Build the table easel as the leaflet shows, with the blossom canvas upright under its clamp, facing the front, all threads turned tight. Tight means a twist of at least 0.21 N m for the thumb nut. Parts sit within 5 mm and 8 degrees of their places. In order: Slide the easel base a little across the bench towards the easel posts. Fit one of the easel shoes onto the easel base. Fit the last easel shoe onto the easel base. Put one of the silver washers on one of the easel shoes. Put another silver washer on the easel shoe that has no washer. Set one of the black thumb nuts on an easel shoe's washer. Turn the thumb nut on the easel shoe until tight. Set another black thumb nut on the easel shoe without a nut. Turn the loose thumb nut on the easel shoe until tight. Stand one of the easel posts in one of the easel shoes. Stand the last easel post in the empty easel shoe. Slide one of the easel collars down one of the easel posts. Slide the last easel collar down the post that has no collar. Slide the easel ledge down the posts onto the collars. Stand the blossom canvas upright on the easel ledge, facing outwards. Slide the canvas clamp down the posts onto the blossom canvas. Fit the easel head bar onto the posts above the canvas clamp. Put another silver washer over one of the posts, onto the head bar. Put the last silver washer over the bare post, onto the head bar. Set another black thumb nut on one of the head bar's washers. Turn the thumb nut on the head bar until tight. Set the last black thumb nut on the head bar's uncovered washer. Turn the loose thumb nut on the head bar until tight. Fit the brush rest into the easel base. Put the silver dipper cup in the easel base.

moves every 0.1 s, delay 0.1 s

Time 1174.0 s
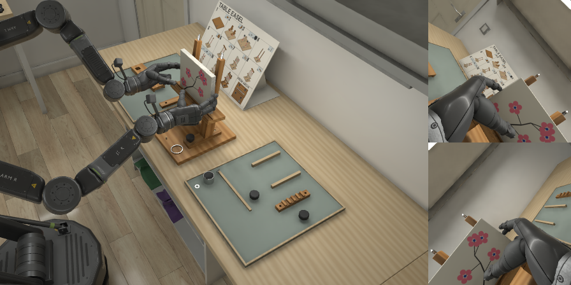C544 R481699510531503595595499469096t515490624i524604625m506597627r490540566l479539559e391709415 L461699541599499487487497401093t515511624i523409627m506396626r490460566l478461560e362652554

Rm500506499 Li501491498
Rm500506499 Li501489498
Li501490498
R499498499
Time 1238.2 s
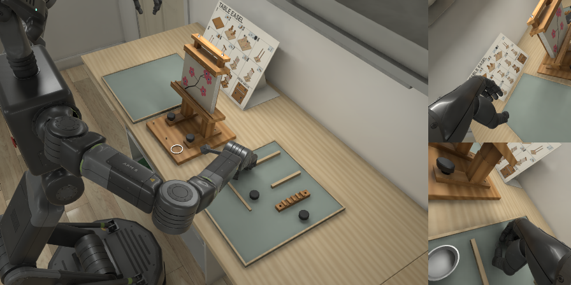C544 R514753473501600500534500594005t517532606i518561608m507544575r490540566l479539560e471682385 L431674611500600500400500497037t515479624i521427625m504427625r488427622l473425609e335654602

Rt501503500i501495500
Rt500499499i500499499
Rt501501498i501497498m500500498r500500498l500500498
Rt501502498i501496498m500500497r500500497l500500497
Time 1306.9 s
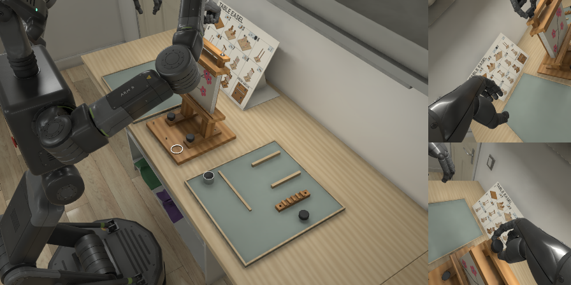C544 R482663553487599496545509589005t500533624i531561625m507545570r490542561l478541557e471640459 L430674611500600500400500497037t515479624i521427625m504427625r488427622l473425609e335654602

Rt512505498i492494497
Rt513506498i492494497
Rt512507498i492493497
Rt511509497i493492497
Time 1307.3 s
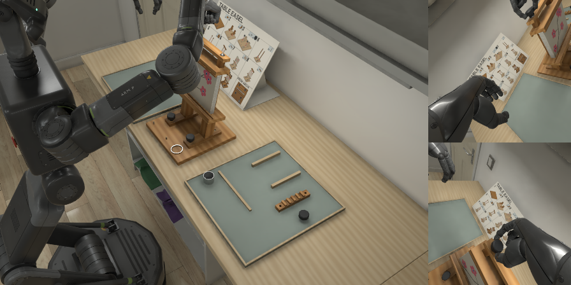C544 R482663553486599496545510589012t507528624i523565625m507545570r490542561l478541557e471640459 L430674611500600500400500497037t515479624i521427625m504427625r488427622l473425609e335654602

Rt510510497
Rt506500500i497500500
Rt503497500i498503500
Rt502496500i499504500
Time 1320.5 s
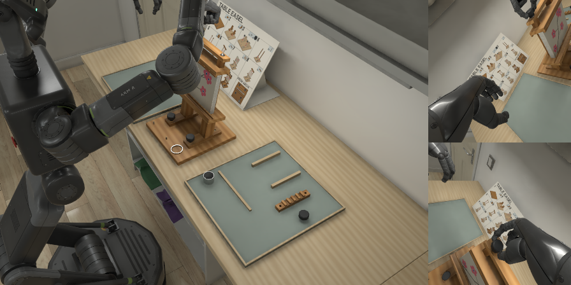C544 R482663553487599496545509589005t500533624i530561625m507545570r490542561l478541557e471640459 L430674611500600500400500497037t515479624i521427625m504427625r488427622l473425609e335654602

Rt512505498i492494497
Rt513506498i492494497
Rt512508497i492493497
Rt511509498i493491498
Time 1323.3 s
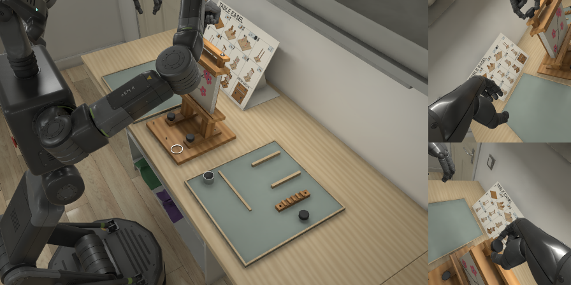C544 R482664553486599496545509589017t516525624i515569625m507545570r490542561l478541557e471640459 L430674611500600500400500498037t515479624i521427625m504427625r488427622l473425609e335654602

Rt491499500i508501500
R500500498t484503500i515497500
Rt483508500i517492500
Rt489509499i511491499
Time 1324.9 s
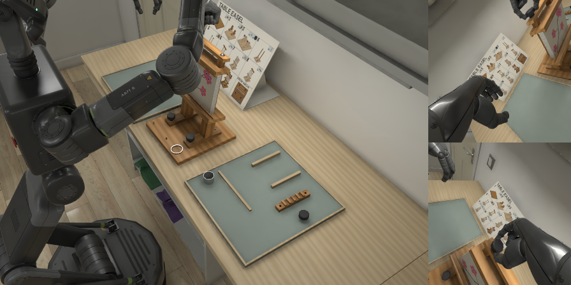C544 R482664553486599496545510589014t510527624i519567625m507545570r490542561l478541557e472640459 L430674611500600500400500497037t515479624i521427625m504427625r488427622l473425609e335654602

Rt504499500i497501500
Rt502496499i498504499
Ri499504499
Rt495497500i506503500
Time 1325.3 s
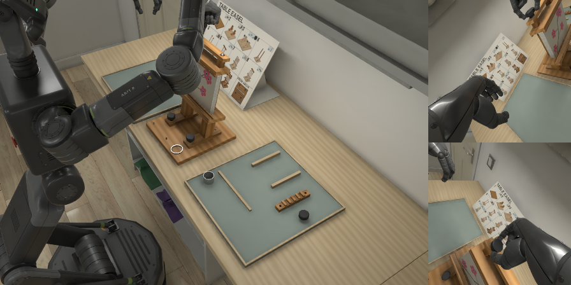C544 R483664553486599496545509589018t517525624i514569625m507545570r490542561l478541557e472640459 L430674611500600500400500498037t515479624i521427625m504427625r488427622l473425609e335654602

Rt487501500i513499500
Rt482506500i517494500
Rt485509500i514492500
Rt494509500i506491499
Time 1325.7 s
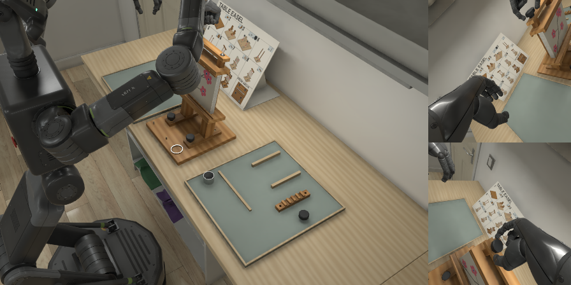C544 R482664553487599496545509589018t505524624i527570625m507545570r490542561l478541557e472640459 L430674611500600500400500497037t515479624i521427625m504427625r488427622l473425609e335654602

Rt503510500i498490499
Rt508511500i493489498
Rt509506500
Ri494494498
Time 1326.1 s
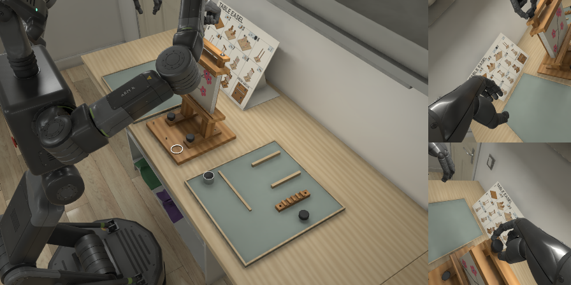C544 R482664553487599496545509589004t500534624i532560625m507545570r490542561l478541557e472640459 L430674611500600500400500497037t515479624i521427625m504427625r488427622l473425609e335654602

Rt509505499i494494497
Rt510505499i493495497
Rt512505498i493494497
Rt513506498i492494498
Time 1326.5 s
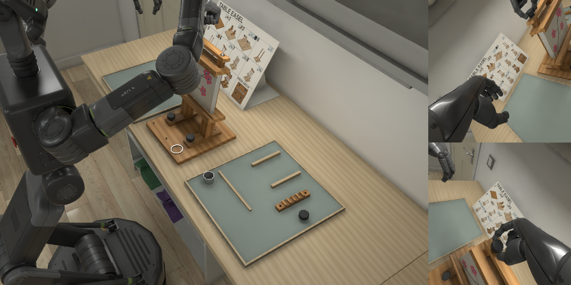C544 R482664553486599496545509589008t502531624i528563625m507545570r490542561l478541557e472640459 L430674611500600500400500497037t515479624i521427625m504427625r488427622l473425609e335654602

Rt513507498i492493498
Rt512509497i493492497
Rt510510497i495491497
Rt505500500i496501500
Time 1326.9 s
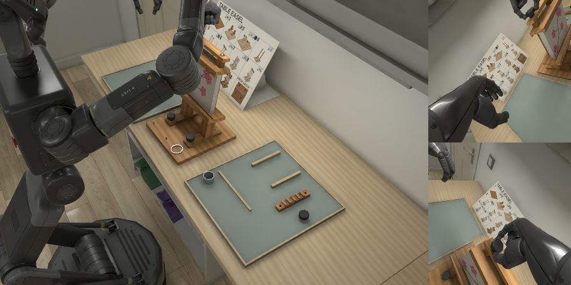C544 R482664553486599496545510589015t512526624i518567625m507545570r490542561l478541557e472640459 L430674611500600500400500498037t515479624i521427625m504427625r488427622l473425609e335654602

Rt504497500i498503500
Rt503496500i499504500
Rt498497500i502503500
Rt490500500i510501500
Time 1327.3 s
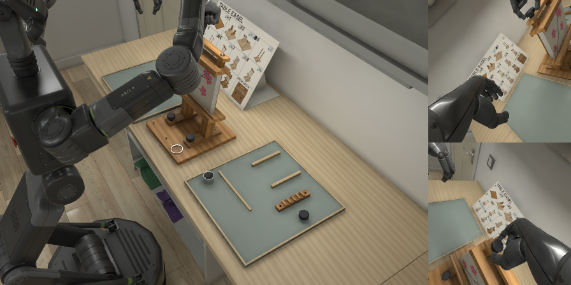C544 R482664553486599496545509589019t517524624i515570625m507545570r490542561l478541557e472640459 L430674611500600500400500498037t515479624i521427625m504427625r488427622l473425609e335654602

Rt483505500i516496500
Rt483508500i516492500
Rt490509499i509491499
Rt499510500i500491499
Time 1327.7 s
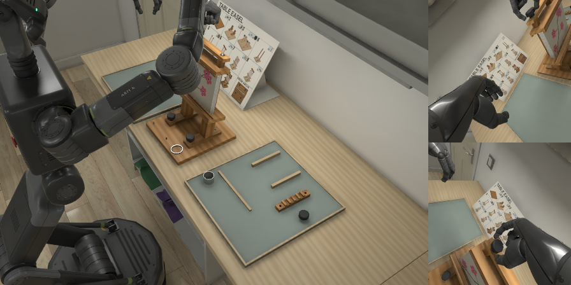C544 R482664553486599496545509589015t501526625i531568626m507545570r490542561l478541557e472640459 L430674611500600500400500497037t515479624i521427625m504427625r488427622l473425609e335654602

Rt507511499i495490498
Rt508510499i493490498
Rt509505500i495493498
Ri495494498
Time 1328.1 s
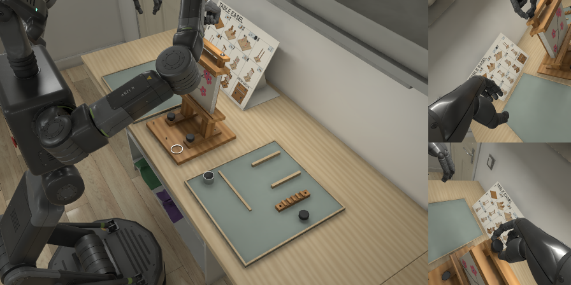C544 R482664553487599496545509589004t499534624i532561625m507545570r490542561l478541557e472640459 L430674611500600500400500497037t515479624i521427625m504427625r488427622l473425609e335654602

Rt510505500i495494498
Rt510505499i494494497
Rt511505498i494494497
Rt511506498i493494497
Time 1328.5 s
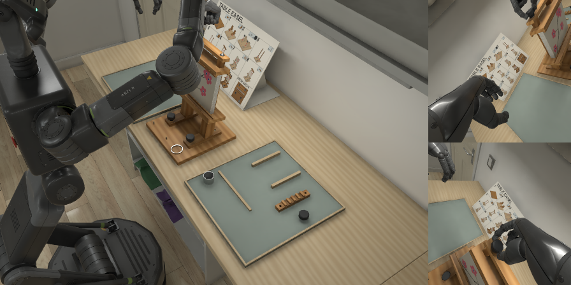C544 R482664553486599496544509589007t501532624i529562625m507545570r490542561l478541557e472640459 L430674611500600500400500497037t515479624i521427625m504427625r488427622l473425609e335654602

Rt511506498
Rt511507499i494493498
hold
Rt504498500i499503500
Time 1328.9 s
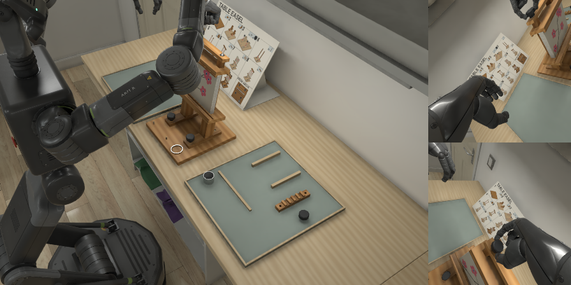C544 R482664553486599496544509589012t506528624i523565625m507545570r490542561l478541557e472640459 L430674611500600500400500497037t515479624i521427625m504427625r488427622l473425609e335654602

Rt502495500i501505500
Rt501496500i502505499
Rt496499500i505501500
R499499499t491503500i508497500
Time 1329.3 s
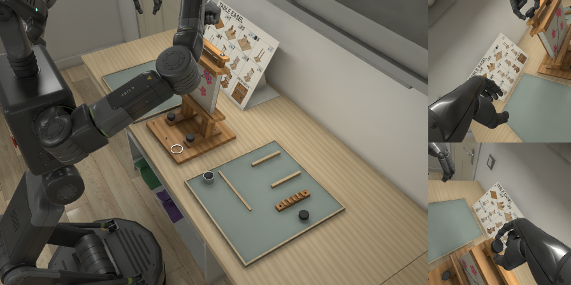C544 R483664553486599496545509589019t508524624i523570625m507545570r490542561l478541557e472640458 L430674611500600500400500497037t515479624i521427625m504427625r488427622l473425609e335654602

Rt490506500i510494500
Rt493507500i506493500
Rt499508500i501493499
Rt506510500i496491499
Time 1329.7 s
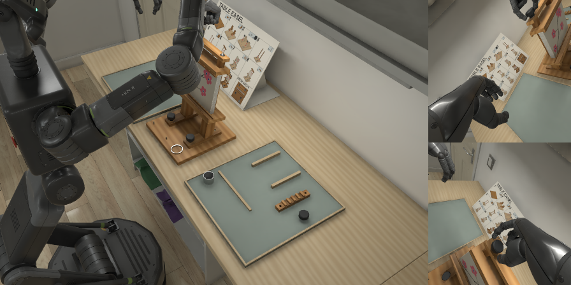C544 R482664553487599496545509589011t497529624i533565625m507545570r490542561l478541557e471640459 L430674611500600500400500498037t515479624i521427625m504427625r488427622l473425609e335654602

Rt509510500i494490498
Rt509506500i495493498
hold
Ri495493498
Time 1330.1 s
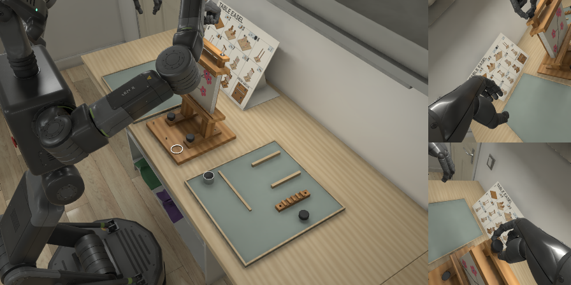C544 R482664553487599496545509589004t500533624i531560625m507545570r490542561l478541557e471640459 L430674611500600500400500497037t515479624i521427625m504427625r488427622l473425609e335654602

Rt508506500i495494498
Rt509506500
hold
Rt510505500i496494498
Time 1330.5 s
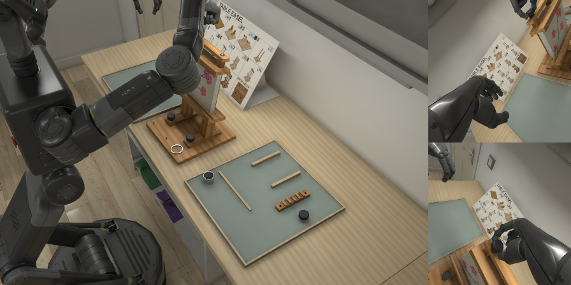C544 R482664553486599496544509589005t499533624i530561625m507545570r490542561l478541557e471640459 L430674611500600500400500497037t515479624i521427625m504427625r488427622l473425609e335654602

Ri495494498
hold
R500499498500501499500t503499500i500502500
Rt501496500i503504500
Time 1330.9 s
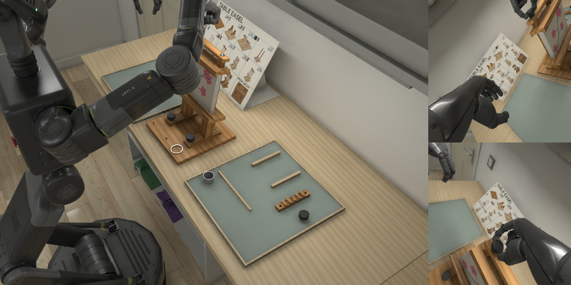C544 R482664553486599496544509589007t500532624i528562625m507545570r490542561l478541557e472640459 L430674611500600500400500497037t515479624i521427625m504427625r488427622l473425609e335654602

Rt500496500i503504500
Rt499498500i503502499
Rt497500500i503499500
Rt496502500i503498500
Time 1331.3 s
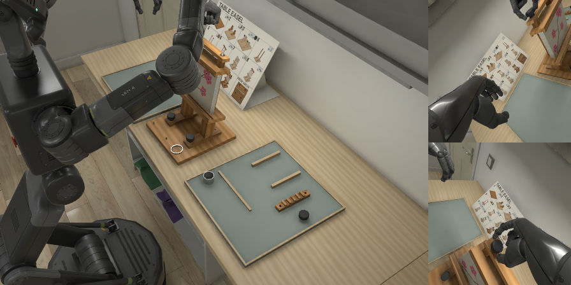C544 R483664553487599496545509589013t500528624i531566625m507545570r490542561l478541557e471640458 L431674611500600500400500497037t515479624i521427625m504427625r488427622l473425609e335654602

Rt497503500i503497500
Rt500505500i500496499
Rt505507500i496493499
Rt508509499i493490498
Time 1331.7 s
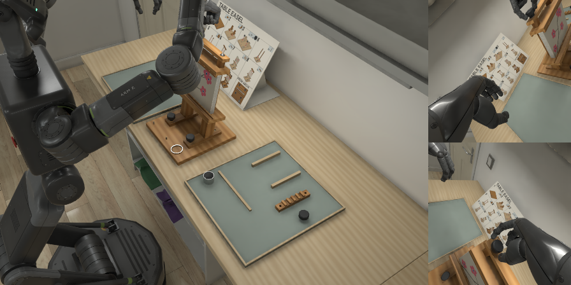C544 R482664553487599496545509589008t496531624i534563625m507545570r490542561l478541557e471640459 L430674611500600500400500498037t515479624i521427625m504427625r488427622l473425609e335654602

Rt510506500
hold
hold
hold
Ri495494498
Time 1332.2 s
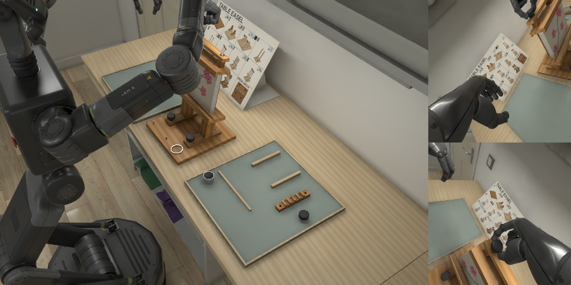C544 R482664553487599496545509589004t500533624i531560625m507545570r490542561l478541557e471640459 L430674611500600500400500497037t515479624i521427625m504427625r488427622l473425609e335654602

hold
Rt508505500
Rt509505500
hold
Rt507508499i496492497
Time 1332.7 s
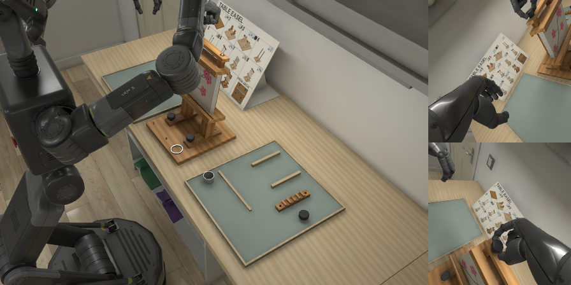C544 R482664553487599496545509589005t499533623i530561625m507545570r490542561l478541557e472640459 L430674611500600500400500497037t515479624i521427625m504427625r488427622l473425609e335654602

Rt505504500i498496499
Rt500498501i501502500
Rt499495500i503504500
Rt501494500i500506500
Rt507493500i495507500
Rt512493500i488507500
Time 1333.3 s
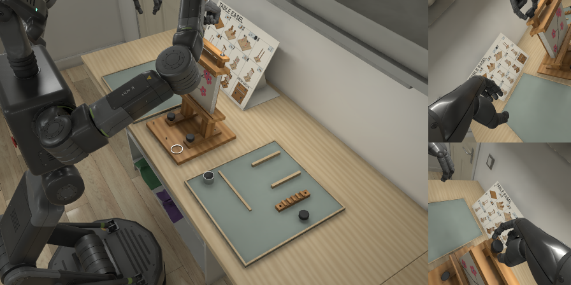C544 R483664553487599496545509589012t499528624i531566625m507545570r490542561l478541557e472640459 L430674611500600500400500497037t515479624i521427625m504427625r488427622l473425609e335654602

Rt514494500i486505500
Rt498501500i501499500
Rt502499501i498500501m500499503r500500502l500499501
Rt504499500i496501500m500499505l501498503
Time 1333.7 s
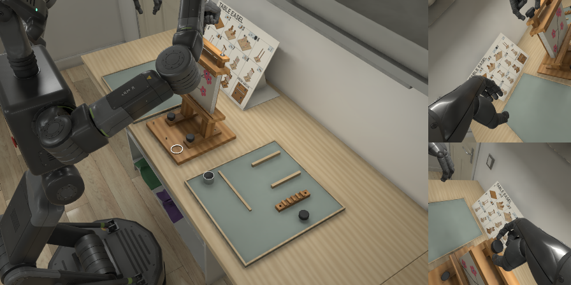C544 R482664553487599496545509589019t508523624i522571625m507545570r490542562l478541557e471640459 L430674611500600500400500498037t515479624i521427625m504427625r488427622l473425609e335654602

Rt507501500i493503500r500498504
R499499498501500500500t503507500i496497500
R499499498503500500500t501505500
Rt501500500i500495500
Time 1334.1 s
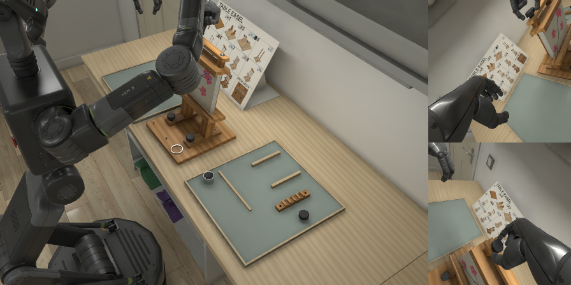C544 R482664553487599497545509589017t514525625i515571626m507543575r490540566l479539560e472640458 L430674611500600500400500497037t515479624i521427625m504427625r488427622l473425609e335654602

R500499498502500500500i500494500
Rt501511498i501490498m500500499l500500499
Rt502526492i503478492m500500497r500500497l500500498
Rt504538484i506467485l501500497
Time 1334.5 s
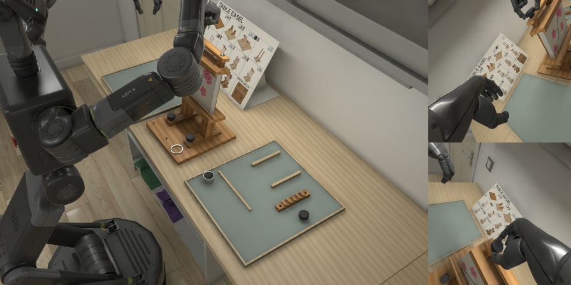C544 R482664553487599499545507589015t515526625i515567626m507544574r490540566l479539559e472641457 L431674611500600500400500497037t515479624i521427625m504427625r488427622l473425609e335654602

Rt504539483i506465484m500500497r500500497
Rm500500497r500500497l501501497
R501498498m500500497r500500497
Rm500500497r500500497l500500498
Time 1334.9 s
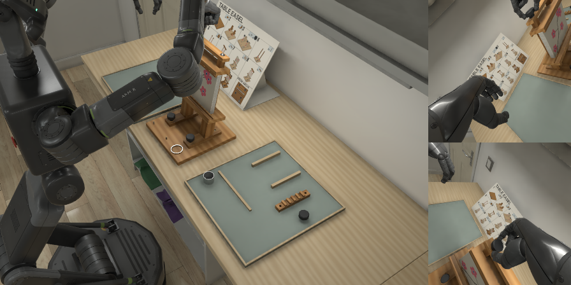C544 R482664553487599499545507589013t515528624i516567625m507544570r490540561l479539556e472641457 L430674611500600500400500497037t515479624i521427625m504427625r488427622l473425609e335654602

R500498498m500500497r500500497l500500498
hold
Rm500500497r500501498l500501498
R500498498
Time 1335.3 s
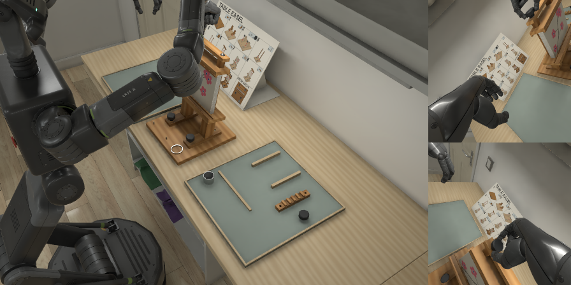C544 R482664553487599499545507589013t515528624i516567625m507544567r491540558l479540553e472641457 L430674611500600500400500497037t515479624i521427625m504427625r488427622l473425609e335654602

R500498498500501500500m500500497r499501499
R500498498499507499500
R500498498498513498500m500501498r500501499l500501499
R499498498498516498500
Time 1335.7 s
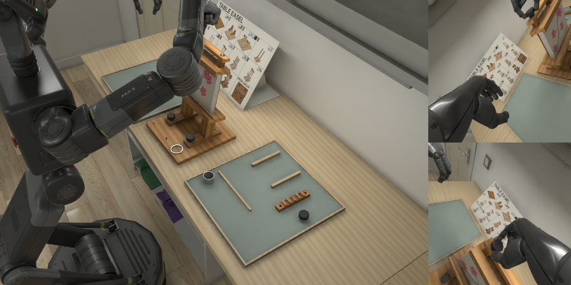C544 R483664552487599499548507587013t515528624i516567625m507544564r490541557l479540552e472640457 L430674611500600500400500497037t515479624i521427625m504427625r488427622l473425609e335654602

R499498498498517498500
R500498498497517498500t507537484r499501499
R500498498497517497500
R501498498497517497500t511537484r499501499
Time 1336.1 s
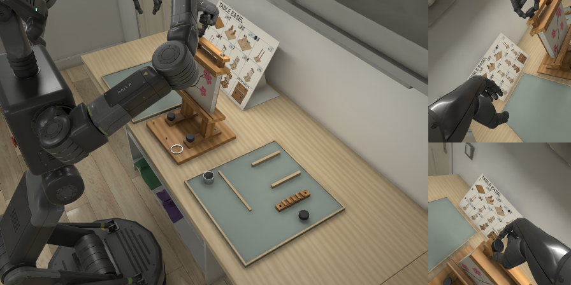C544 R482664553489599497568509573013t510528624i517567625m507545562r490542556l478541551e470637459 L430674611500600500400500497037t515479624i521427625m504427625r488427622l473425609e335654602

R500498498497517497500
R501498498497517498500e487489513
R500498498497516498500t514537484r500501500
R500498498498513498500
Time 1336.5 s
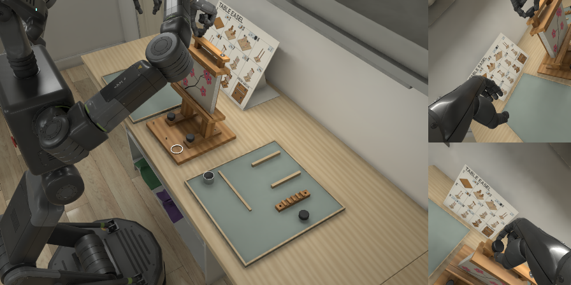C544 R482664553492600496582509557012t508528624i518566625m507545562r489543556l478541551e466634462 L430674611500600500400500497037t515479624i521427625m504427625r488427622l473425609e335654602

R500498498498509499500t516537483
R501498497499507499500
R500498497499506499500
R500498498499506499500
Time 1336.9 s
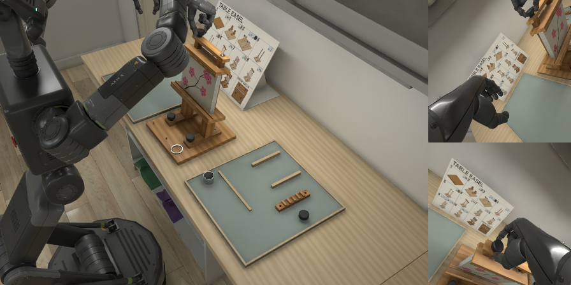C544 R482664553493600495588509546013t510528624i518566625m507545562r490543556l478541551e464632465 L430674611500600500400500497037t515479624i521427625m504427625r488427622l473425609e335654602

R500498498499506499500
R500498498499506499500t516538483i504466484
R500498498499506499500
R500498498499507499500
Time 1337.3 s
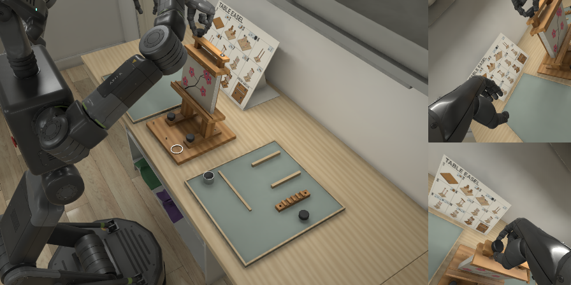C544 R482664553493600494591509540013t510528624i516567625m507545562r490543556l478541551e462631467 L430674611500600500400500498037t515479624i521427625m504427625r488427622l473425609e335654602

R500498498499507499500
R500498497499507499500t516538482i506467485
R500498497499506499500
R500498498499506499500
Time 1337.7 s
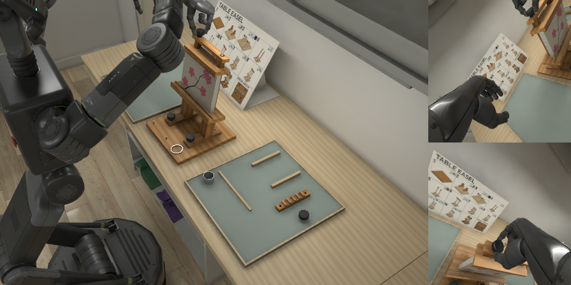C544 R482664553493599493594509533013t511528624i516567625m507545562r490543556l478541551e460631469 L430674611500600500400500497037t515479624i521427625m504427625r488427622l473425609e335654602

R500498498499507499500
R500498498499507499500t517538482
R499499498500500500500
hold
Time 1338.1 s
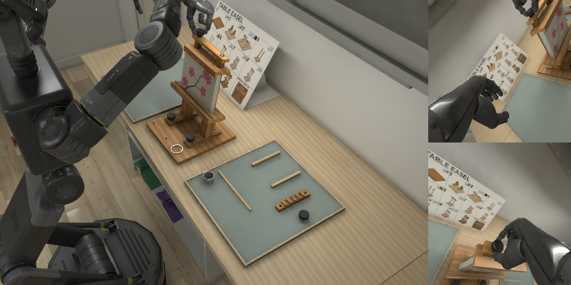C544 R482664553493599492596509526013t511528624i517567625m507545562r490543556l478541551e459631471 L430674611500600500400500498037t515479624i521427625m504427625r488427622l473425609e335654602

R500499498
hold
hold
Rt514535486i504468486
Rt508517496i501485496
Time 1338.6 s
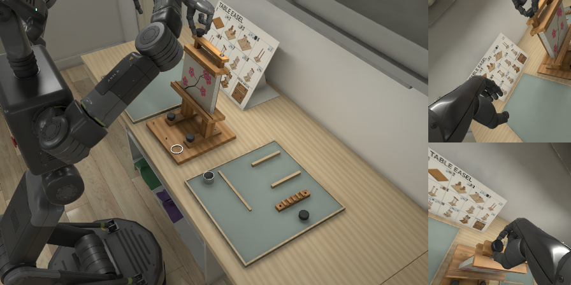C544 R482664552493599492595509530013t513528624i517567625m507545562r490543556l478541551e459631471 L430674611500600500400500498037t515479624i521427625m504427625r488427622l473425609e335654602

Rt500499500i500501500
hold
Rt501499500i500502500
Rt501499500i500502500
Rt501497500i500503500
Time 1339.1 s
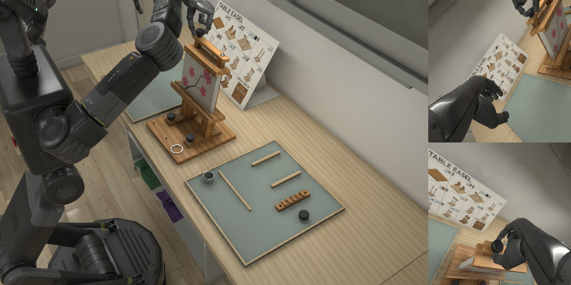C544 R482664553493599492595509529017t512525624i517569626m507545562r490543556l478541551e459631471 L430674611500600500400500497037t515479624i521427625m504427625r488427622l473425609e335654602

Rt502491500i499508500m500499505r500498503l500499501
Rt503493500i499506500m500499506r500499503l501498505
Rt502497500i499502500m499501507r500498506l500499504
Rm499500506r500500504l500499503
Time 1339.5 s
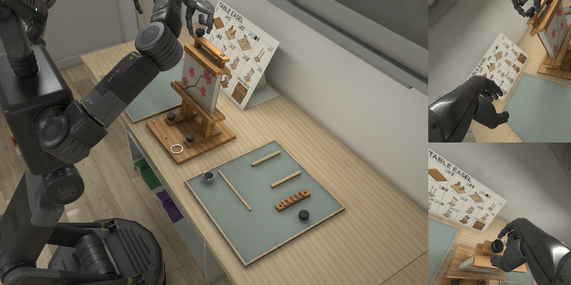C544 R482664553493599492595509529027t514518624i516576626m507544568r490542559l478540554e459631471 L430674611500600500400500497037t515479624i521427625m504427625r488427622l473425609e335654602

Ri499499500m500500505r500500502l500500502
Rr500500502
Rm500500502r500500502l501500502
Rr500500502
Rr500500502l500500502
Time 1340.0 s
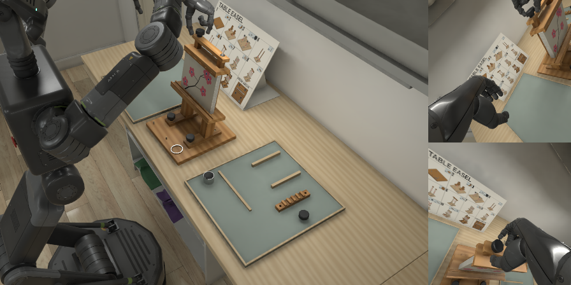C544 R482664553493599492595509529026t514518624i515575626m506544574r490541564l479539558e459631471 L430674611500600500400500497037t515479624i521427625m504427625r488427622l473425609e335654602

R501497497l500500502
R504492492r500499501
R508486486r500499501
R513484478501501499500
R518486470
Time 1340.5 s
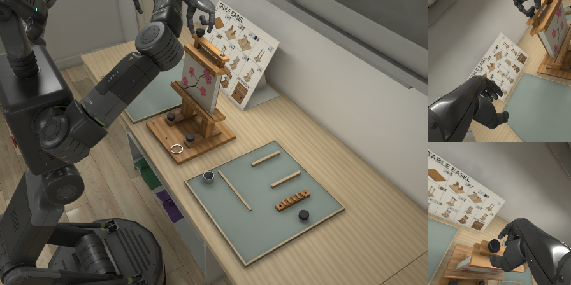C544 R484662551493599492595509529026t514518624i515575626m506544574r490540566l478539560e460630469 L430674611500600500400500497037t515479624i521427625m504427625r488427622l473425609e335654602

R525489460501501498500
R530492452501501498500e520496457
R532496448501502498500e520498453
R532500447500502498500e518501452
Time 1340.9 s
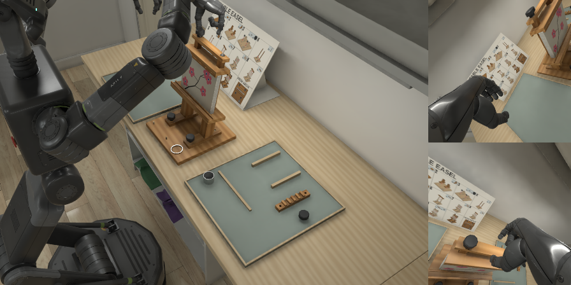C544 R492657537495600493596506528026t514518624i515575626m506544574r490540566l478539560e466628456 L430674611500600500400500497037t515479624i521427625m504427625r488427622l473425609e335654602

R531505447500503498500e517506452
R531509447500503498500e515510452
R531512448501503498500e513512452
R531515449501503497500e510514452
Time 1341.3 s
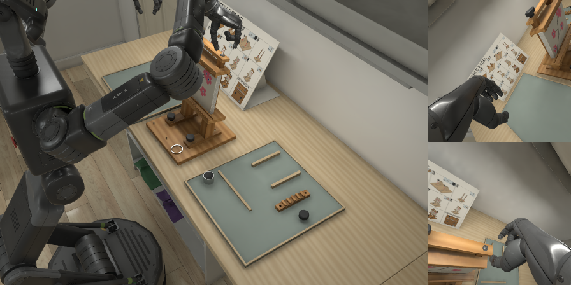C544 R505659518498600494597503524026t514518624i515575626m506544574r490540566l478539560e473630437 L430674611500600500400500498037t515479624i521427625m504427625r488427622l473425609e335654602

R531518449501503496500e508515453
R530521449501503496500e506518454
R529522450502504496500e504519456
R528524451502504496500e501520457
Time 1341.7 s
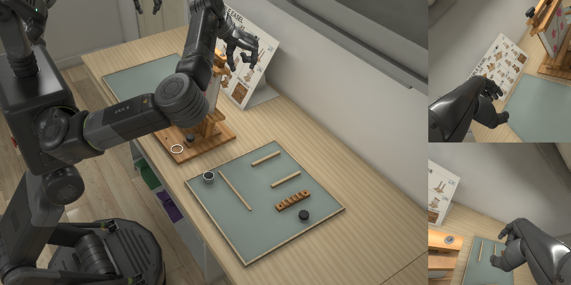C544 R517666499502600496598499521026t514518624i515575626m506544574r490540566l478539560e476636419 L430674611500600500400500498037t515479624i521427625m504427625r488427622l473425609e335654602

R528527452501504496500
R528529452501504496500
R527531454501504496500
R527531455502504496500
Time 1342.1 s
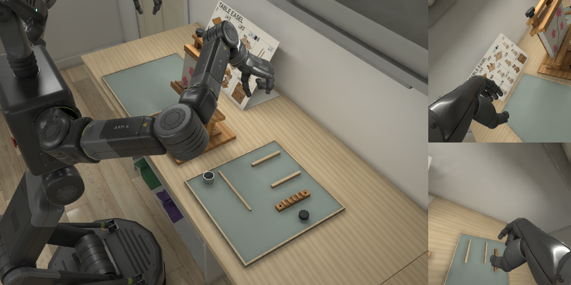C544 R527676481507600497599493516026t514518624i515575626m506544574r490540566l478539560e476644403 L430674611500600500400500497037t515479624i521427625m504427625r488427622l473425609e335654602

R526533456502504496500e492521467
R525535456502504496500
R524536457501504496500
R524537458501504496500
